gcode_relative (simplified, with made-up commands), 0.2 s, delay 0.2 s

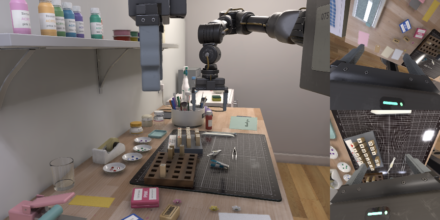R 380 -387 877, 1 0 -100, -100 5 -1, 110. L 559 298 1071, 0 0 -100, 0 -100 0, 110. Base. Camera 537 675 1106, 2 -98 -22, -100 -2 -2

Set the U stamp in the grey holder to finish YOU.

T1 G91 G1 X0.1 Y0.8 Z-0.1
